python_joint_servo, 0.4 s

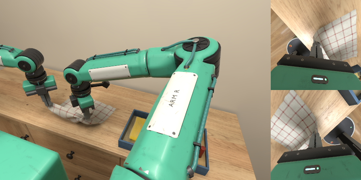R joints 109 11 -107 110 101 -72 -47, 458 43 85, 3 0 -100, -64 -77 -2, 3. L joints 108 57 -109 128 93 -80 -64, 459 241 89, 5 -1 -100, 73 -69 4, 2. Torso joints 527. Base. Camera 71 -267 561, 78 22 -58, 32 -95 7
right.servo_j([1.895, 0.198, -1.875, 1.913, 1.764, -1.254, -0.812])
right.gripper.move(0.003)
left.servo_j([1.888, 0.996, -1.903, 2.234, 1.616, -1.391, -1.117])
left.gripper.move(0.002)
torso.move(0.527)
base.move(0.000, 0.000, 0.000)

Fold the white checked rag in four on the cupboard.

right.servo_j([1.893, 0.195, -1.878, 1.918, 1.803, -1.248, -0.817])
right.gripper.move(0.006)
left.servo_j([1.882, 0.994, -1.906, 2.238, 1.651, -1.409, -1.117])
left.gripper.move(0.000)
torso.move(0.526)
